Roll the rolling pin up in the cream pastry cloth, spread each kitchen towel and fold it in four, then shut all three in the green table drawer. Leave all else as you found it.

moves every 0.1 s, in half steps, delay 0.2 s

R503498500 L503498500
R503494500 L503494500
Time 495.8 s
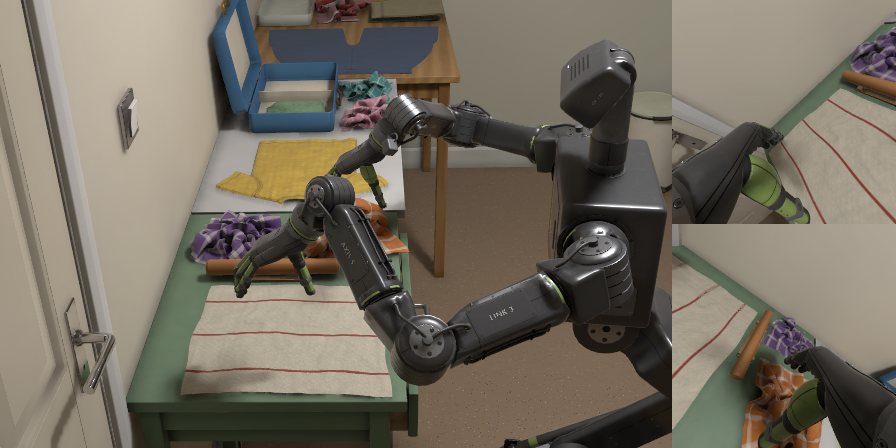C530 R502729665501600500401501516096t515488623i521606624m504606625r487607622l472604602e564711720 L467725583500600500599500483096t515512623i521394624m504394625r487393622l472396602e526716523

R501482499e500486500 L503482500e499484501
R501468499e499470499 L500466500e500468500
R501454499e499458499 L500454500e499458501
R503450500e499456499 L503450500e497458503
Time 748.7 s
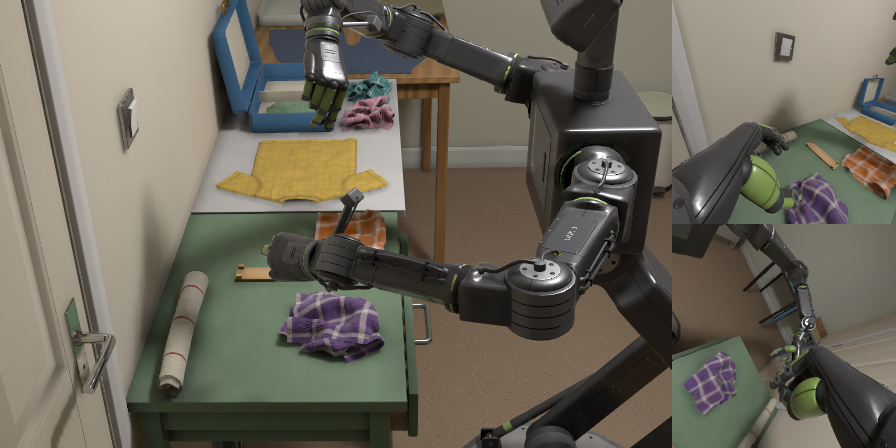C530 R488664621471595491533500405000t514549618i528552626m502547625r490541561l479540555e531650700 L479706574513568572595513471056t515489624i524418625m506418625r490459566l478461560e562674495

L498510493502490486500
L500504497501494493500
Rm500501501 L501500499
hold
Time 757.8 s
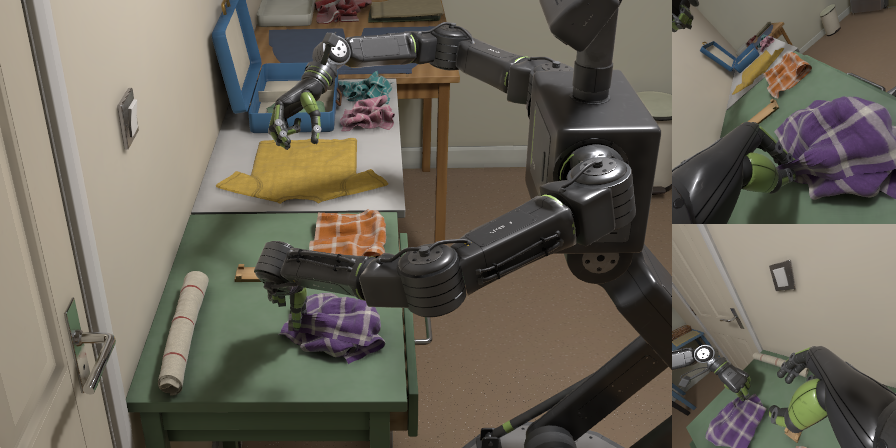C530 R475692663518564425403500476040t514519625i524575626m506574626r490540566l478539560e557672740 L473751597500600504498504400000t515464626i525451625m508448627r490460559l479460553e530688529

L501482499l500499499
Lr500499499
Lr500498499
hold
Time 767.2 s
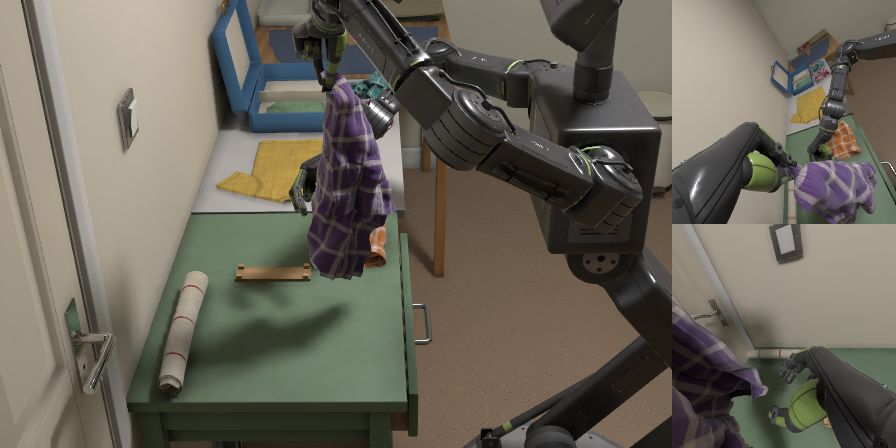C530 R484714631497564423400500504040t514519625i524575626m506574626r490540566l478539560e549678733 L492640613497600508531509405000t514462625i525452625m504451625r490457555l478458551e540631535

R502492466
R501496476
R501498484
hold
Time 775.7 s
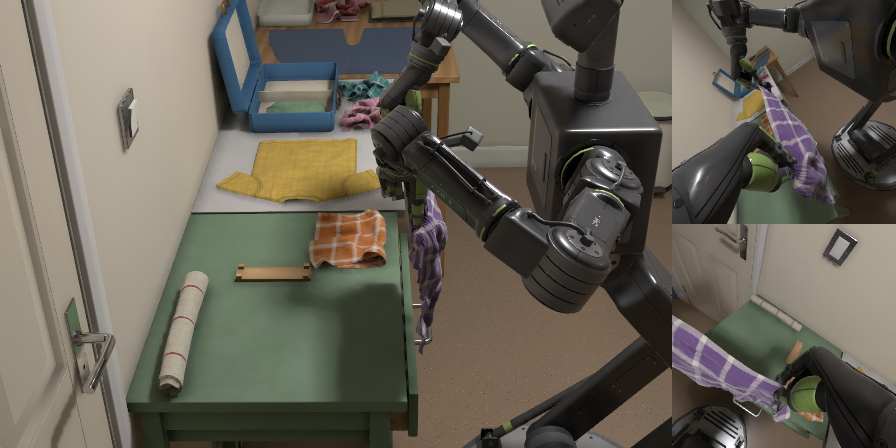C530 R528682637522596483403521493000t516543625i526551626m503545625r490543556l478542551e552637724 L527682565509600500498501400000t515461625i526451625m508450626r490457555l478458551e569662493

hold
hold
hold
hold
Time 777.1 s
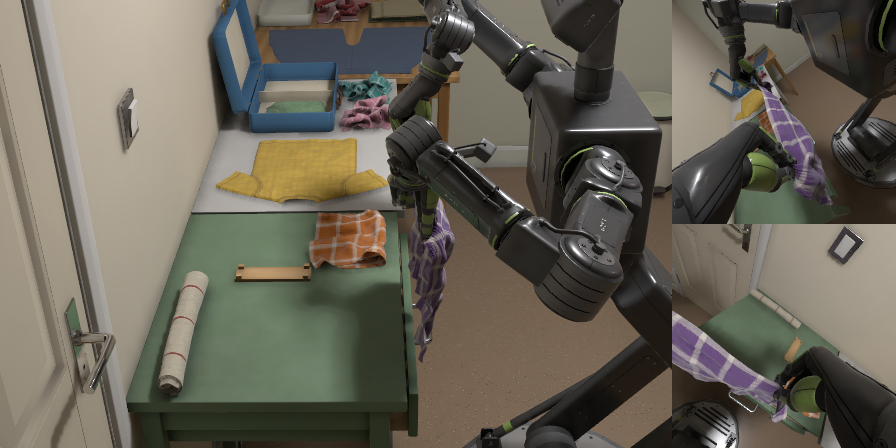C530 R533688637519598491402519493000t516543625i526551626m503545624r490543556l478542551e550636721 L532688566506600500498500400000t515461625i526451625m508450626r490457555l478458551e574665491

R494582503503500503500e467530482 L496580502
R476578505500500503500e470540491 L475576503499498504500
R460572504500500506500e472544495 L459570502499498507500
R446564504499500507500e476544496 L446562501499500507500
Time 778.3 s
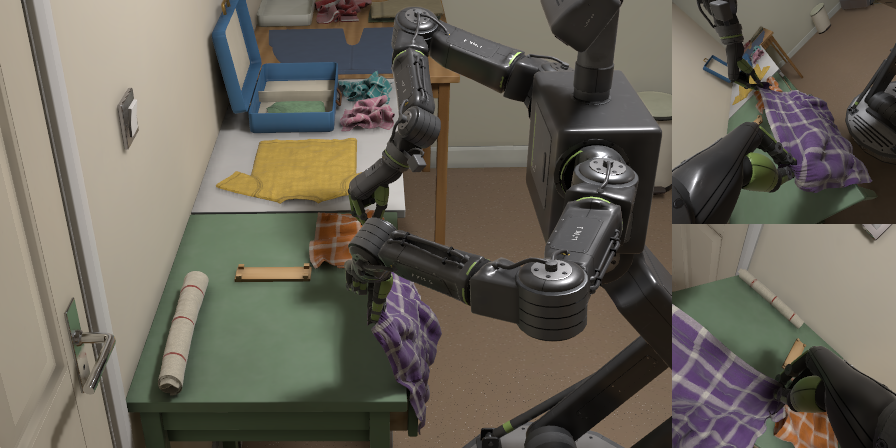C530 R508730637505600499400505494000t516543625i526551626m503545624r490543556l478542551e535656713 L507730567491600499499499400000t515461625i526451625m508450626r490457555l478458551e564673494

R425550506499500510500e487534488 L422550501499496510500
R425550506499500513500e487538485 L422548501497498511500
R425548506499500513500 L422546501497498511500
R424544508500500511500 L422542501499496510500
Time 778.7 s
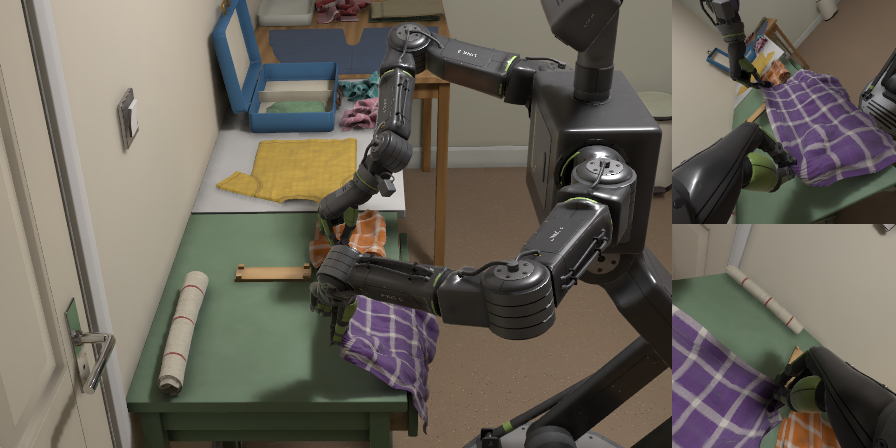C530 R492741638499600500400499493000t516543625i526551626m503545624r490543556l478542551e532663710 L491741567485599500502500400000t515461625i526451625m508450626r490457555l478458551e555677500

R422542509500500511500 L419540501499496510500
R421542508500502511500e487536473 L419538501499496510500e455528551
R421538508500502511500e488534469 L419536501499496510500e456526555
R429532507499500510500 L428530500499496510500
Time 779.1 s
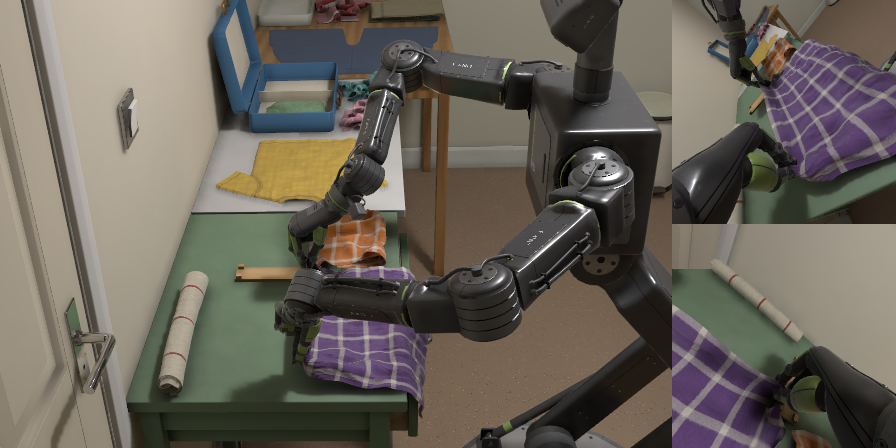C530 R475750638491600500401491493000t516543625i526551626m503545624r490543556l478542551e529671705 L474751567479598500503500400000t515461625i526451625m508450626r490457555l478458551e545684508

R442528508500500508500 L441524499499496507500
R459518508499500507500 L458514498499496507500
R476512508500500506500 L473510499
R487506507 L487504499
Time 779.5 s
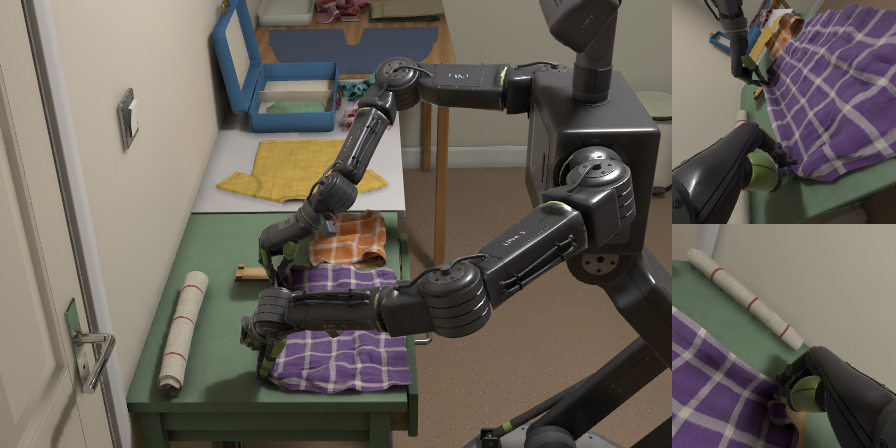C530 R459758638485599500401485494000t516543625i526551626m503545624r490543556l478542551e527678699 L458758568474597500505501400000t515461625i526451625m508450626r490457555l478458551e537690519

hold
hold
hold
R501498501 L501498501500500500500
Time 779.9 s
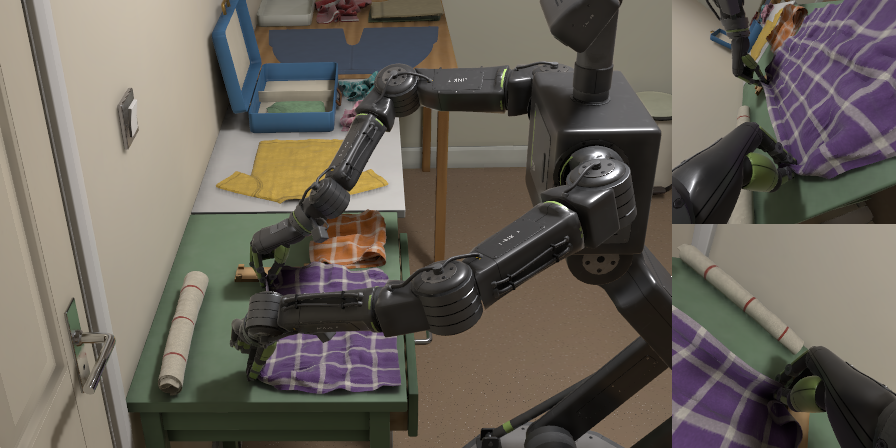C530 R456759638483599500402483493000t516543625i526551626m503545624r490543556l478542551e527680697 L455759568472596500506501400000t515461625i526451625m508450626r490457555l478458551e535691522

hold
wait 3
Rt501519492i495488495 Lt502477491i495511496m497510495r499500500
R502502507t500508496i497498499m503502499r500499502l500499501 L499500499t501489495i498501499m498501497r500502502l500501501
R500504508t499488500i499513501m503519502r500499504l501498505 L496500496499498501500t500509499i500486501m499484500r500502504l501502505
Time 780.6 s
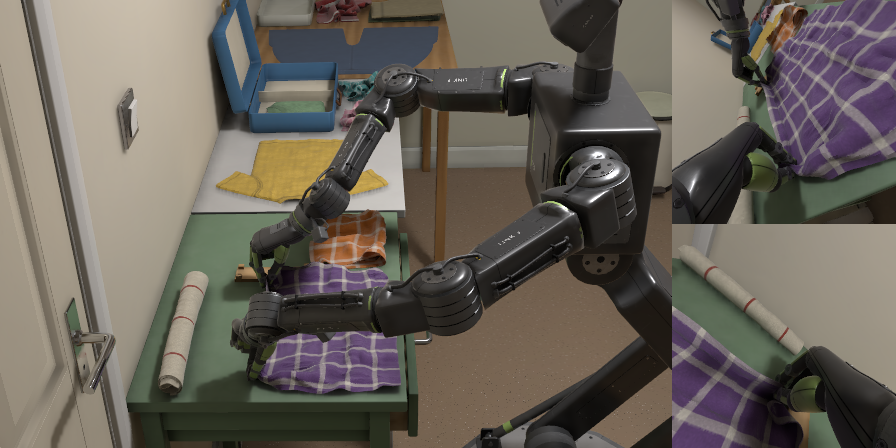C530 R456759638483598500402483494000t516543625i526551626m503545624r490543556l478542551e526680697 L455759568472596500505502400000t515461625i526451625m508450626r490457555l478458551e535691522

Rt499475500i500525501m503529502r500498508l501497506 Lt500522500i499479500m500480500r500502509l500501505
Rt497472500i498522499m502525500r500499505l500498506 L500498500499500501500t500524500i499479499m500476500r500501505l500501504
Rt499483499m501515499 Lt500515500i498484499m500485500
R504498501t500494499i498504498m500505499r500500502l500500502 Li499492499m500493500r500500502l501500502
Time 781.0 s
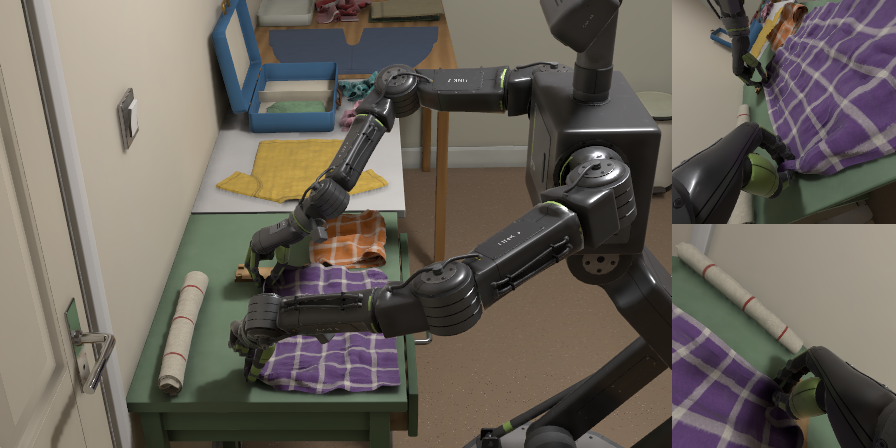C530 R455759639483598500402483494016t516533625i526564627m506563626r490541561l479540555e527680697 L454760567472596499506501400017t515469624i525438626m507437625r490459561l478460555e535692522

Rt500499500i500500499 Lt500501500i499498500
Rr500500502 Lr500500502l500500502
Lr500500502
Rr500499501 Ll500501501
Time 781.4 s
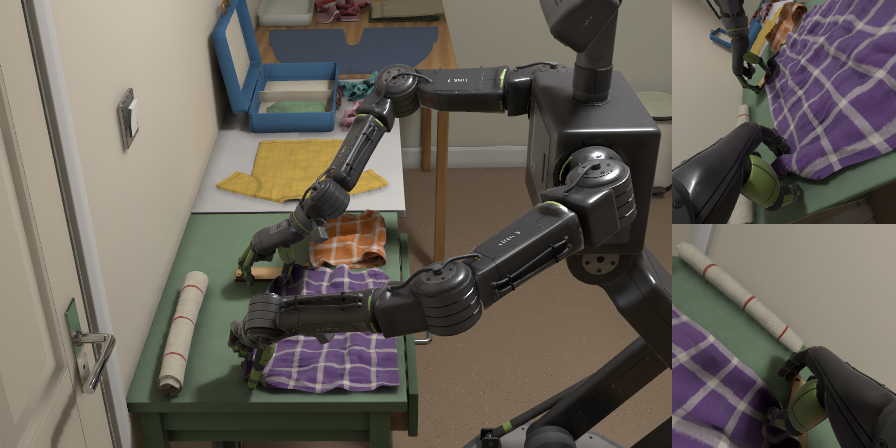C530 R456759639483598500402483493045t515516624i524577625m506577625r490541565l478539559e527680698 L454760567472596499506501400046t515484624i523423625m507423625r490459565l478460558e535692522

L503498500
L503496494
L503496489
L501496484
L502496480
R501496501 L502492480
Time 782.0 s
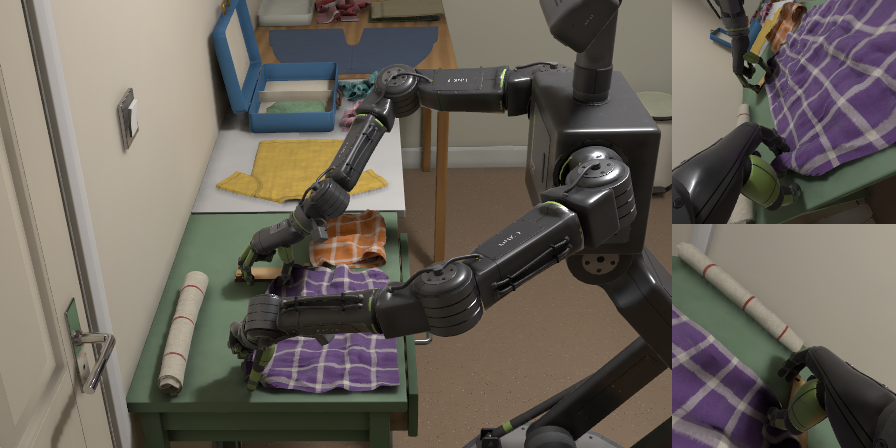C530 R455759639483598500402483493045t515517624i524577625m506577625r491540566l479539559e527680698 L454759566471596499506501400046t515484624i523423625m507423625r490460566l478461559e535692522

R500492503 L504488482
R502486504 L505478483
R502478507 L507464487
R499468510 L508454494
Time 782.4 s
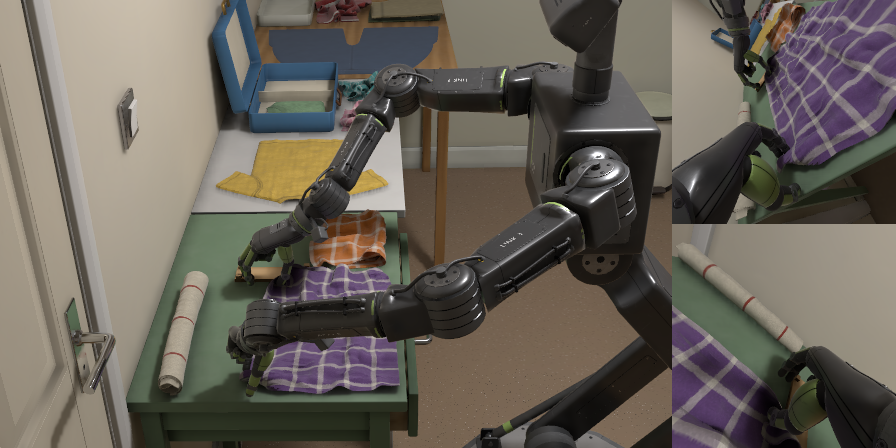C530 R455759639483598500402483493045t515516624i524577625m506577625r491540566l479539559e527680698 L454758562471596499506501400046t515484624i523423625m507423625r490460566l478461559e536691520

R500458511 L508450497
R503454508 L510452498e503472489
R504452510 L507462498
R506456508e504468510 L504476501
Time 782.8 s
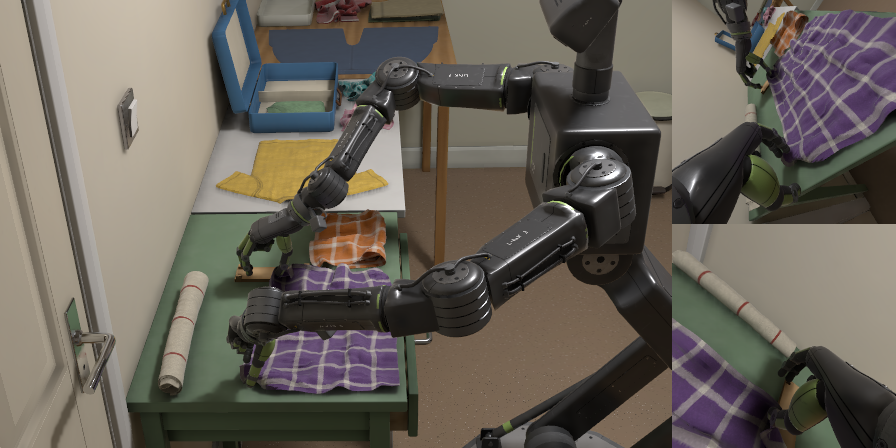C530 R455753640483598500402483494045t515516624i524577625m506577625r491540566l479539559e527676700 L455750559471596499506501400046t515484624i523423625m507423625r490460566l478461559e538687517

R506470506 L504488501
R503480503
hold
hold
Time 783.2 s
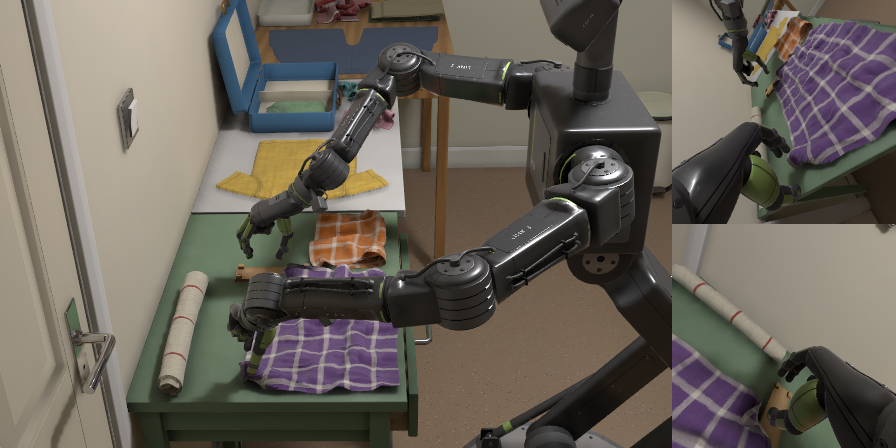C530 R456744642482598500402482493045t515516624i524577625m506577625r491540566l479539559e528670703 L456745559472596499506501400046t515484624i523423625m507423625r490460566l478461559e539684515

R503498503
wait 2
L503496506
L502496507
hold
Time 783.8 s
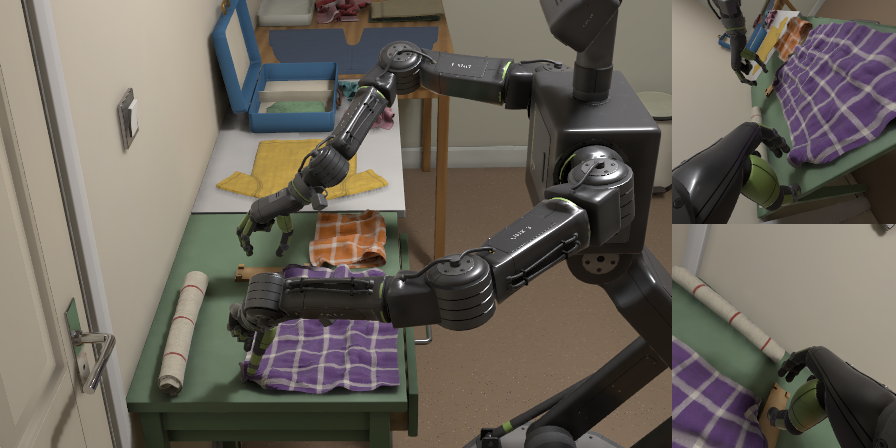C530 R456743642483598500402483494045t515516624i524577625m506577625r491540566l479539559e528669703 L456745559472596499506501400046t515484624i523423625m507423625r490460566l478461559e539684515

hold
hold
R507498498499494499500
R514498494499488499500
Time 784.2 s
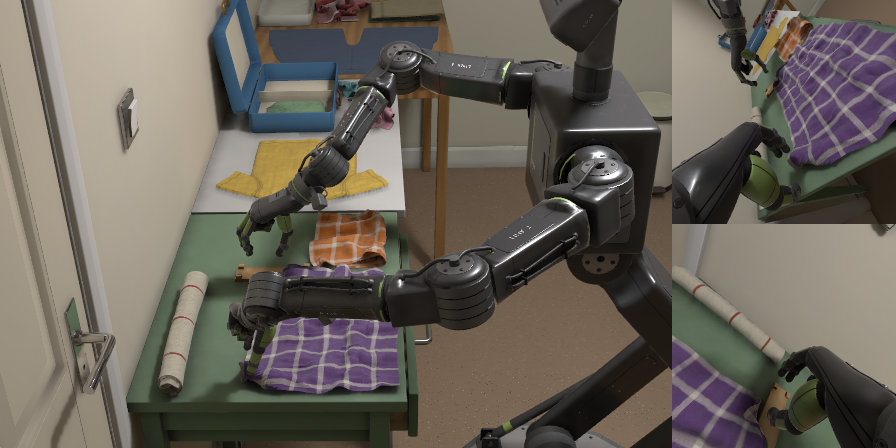C530 R456743642483598500402483494045t515516624i524577625m506577625r491540566l479539559e528669703 L456744560472596499506501400046t515484624i523423625m507423625r490460566l478461559e539684515

R524498487500480497500
R532498481500474497500 L503496503
R536500479501468496500 L503498514
R539500479500466494500e504484507 L505498530500500497500
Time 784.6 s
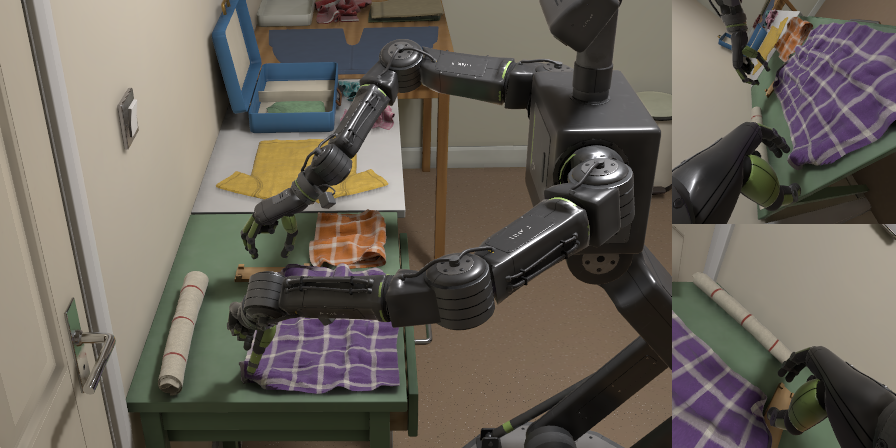C530 R459743639485599498403484482045t515516624i524577625m506577625r491540566l479539559e529669705 L456744560472596499506501400046t515484624i523423625m507423625r490460566l478461559e539684515

R539500476500466494500 L507500556501502493500
R539498476500466494500 L508500579503504491500
R539500476500464494500 L508500593501506490500
R539500476500464494500 L509502597501506490500e466500553
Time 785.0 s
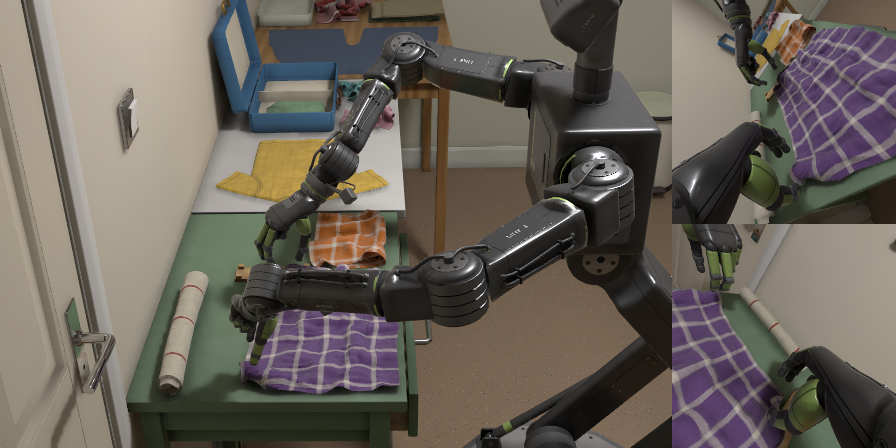C530 R467744634489599495410488459045t515516624i524577625m506577625r491540566l479539559e530666707 L457745568475597500505502400046t515484624i523423625m507423625r490460566l478461559e537684517

R542502476501466493500 L509502597504504490500e466498556
R540500475500466494500e498480487 L508504593503502491500
R540500475500464494500e498494493 L508514579501502493500
R540500475500464494500e497508497 L507524565501502496500
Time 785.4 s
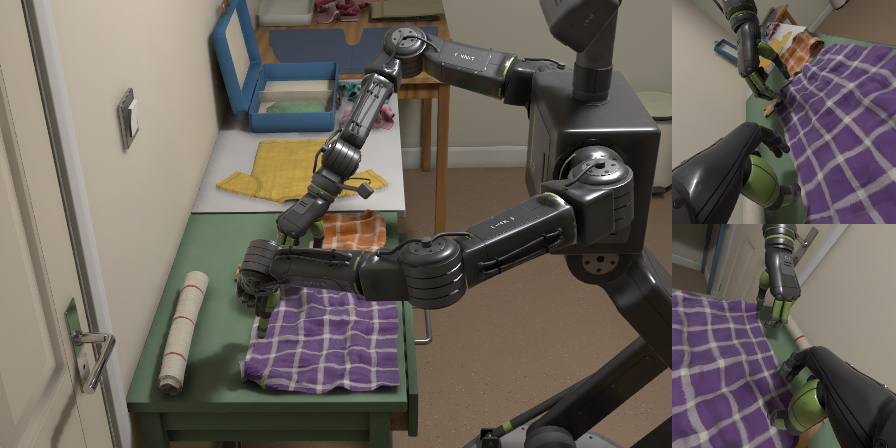C530 R476745629495600494423493436045t515516624i524577625m506577625r491540566l479539559e531662706 L459746589483598503502503400046t515484624i523423625m507423625r490460566l478461559e530684528

R540500475500466494500e497522503 L505534549
R540500475503466494500 L505536535501502499500
R540500475501464496500 L505528521
R542500474500464494500 L503516514
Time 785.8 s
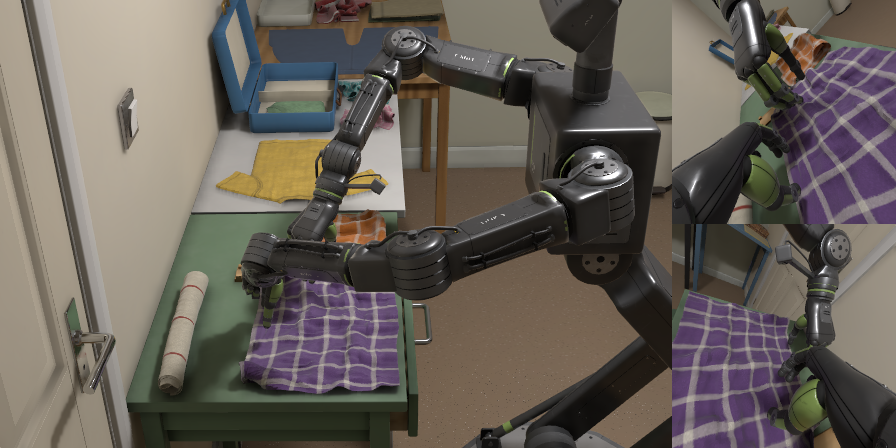C530 R484745623501600493442495419045t515516624i524577625m506577625r491540566l479539559e530662706 L460752602486599503500503400046t515484624i523423625m507423625r490460566l478461559e526687538

R540500475500464494500 L504508507
R540500475500464494500
R540500475500464494500 L501496499
R540500475500466494500
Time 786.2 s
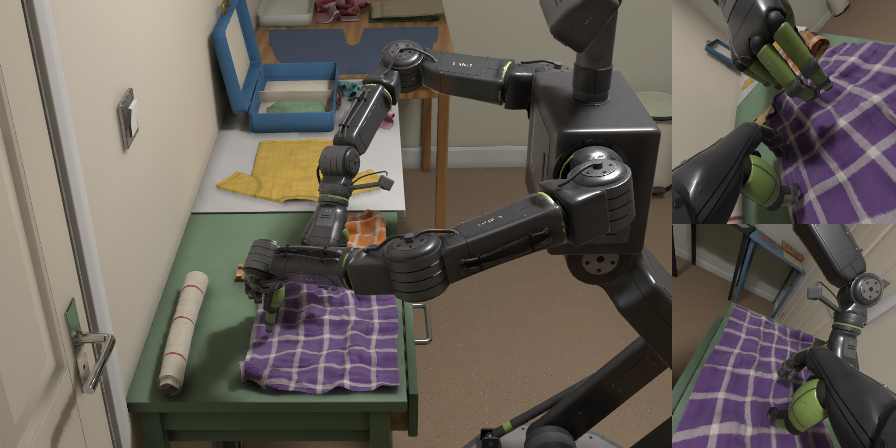C530 R493745618507600495466498406045t515516624i524577625m506577625r491540566l479539559e530670706 L460756605486599504500504400046t515484624i523423625m507423625r490460566l478461559e526690541

R540504475500468494500
R539508474501470496500e489518471
R539516474501478496500
R540524475501486499500 L503498500
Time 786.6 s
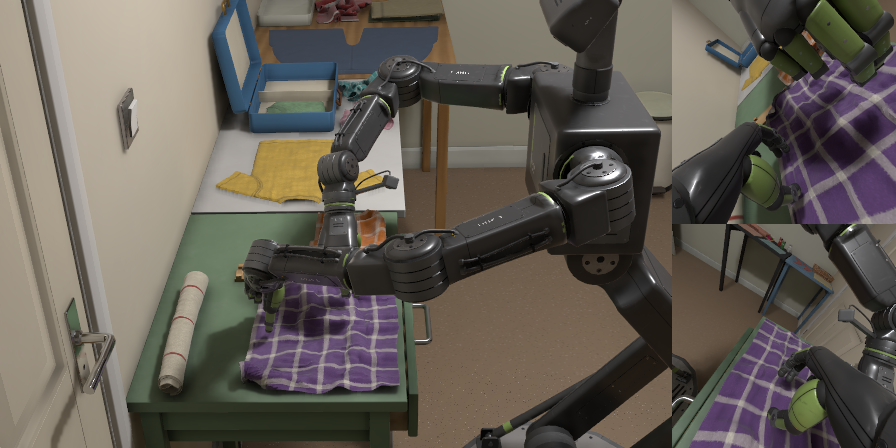C530 R502746612513599497491499400045t515516624i524577625m506577625r491540566l479539559e528677703 L460756605486599504500504400046t515484624i523423625m507423625r490460566l478461559e526690541

R539534476500494500500
R533534479
R527528487
R518516490
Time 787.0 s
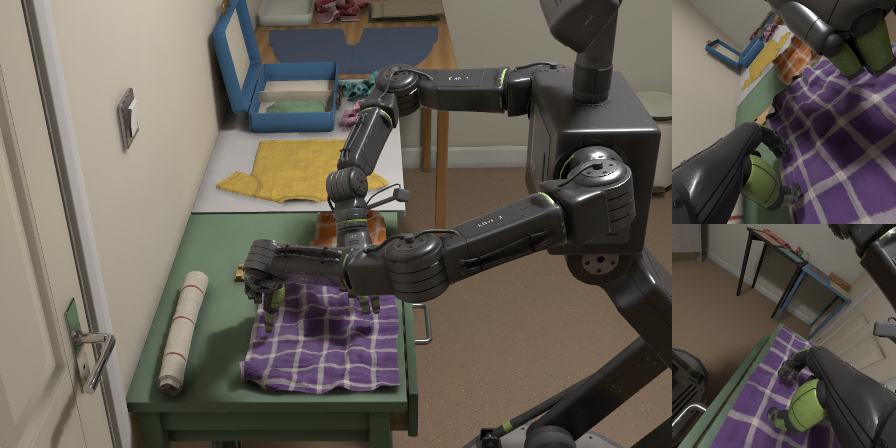C530 R510752607514599499500499400045t515516624i524577625m506577625r491540566l479539559e527680698 L460756605486599504500504400046t515484624i523423625m507423625r490460566l478461559e526690541

R510506496
hold
hold
hold
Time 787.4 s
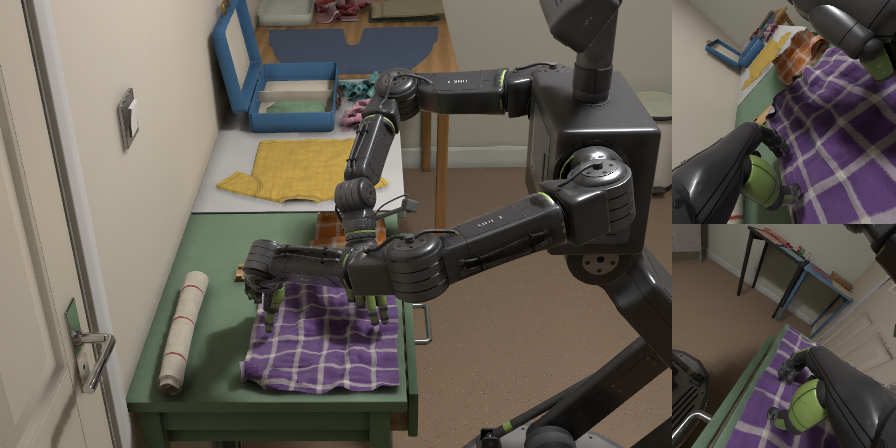C530 R513756605514599499499499400045t515516624i524577625m506577625r491540566l479539559e526682696 L460756605486599504500504400046t515484624i523423625m507423625r490460566l478461559e526690541

hold
hold
R501498501
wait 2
R503502500 L501500501
R504508496 L500506506
R506514494 L500514508
R506520497 L502520504
R503522500 L501520501
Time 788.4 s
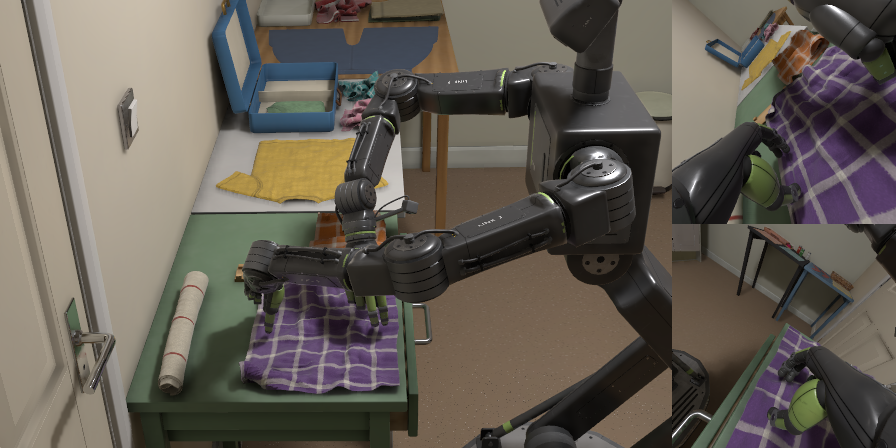C530 R513757604514599499499499400045t515516624i524577625m506577625r491540566l479539559e526683696 L460757605486599504500504400046t515484624i523423625m507423625r490460566l478461559e526691542

R503520500 L500516500
R503514500 L501512501
R504510501 L503514500t499499500
R503510503m500501501 L503512500
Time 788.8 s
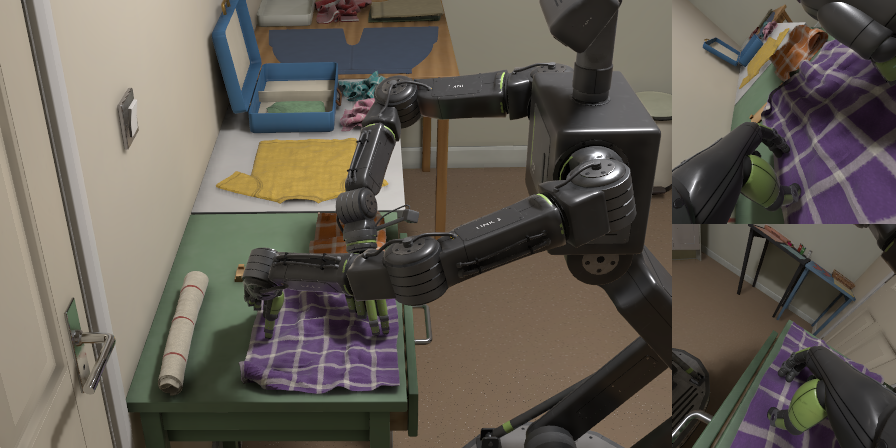C530 R513761604514599499499499400045t515516624i524577625m506577625r491540566l479539559e527686695 L459761606486599504500504400046t516484624i523423625m507423625r490460566l478461559e526693544

L503510500500500500500
Rt501501500 L503508500t499498500
R500508503
hold
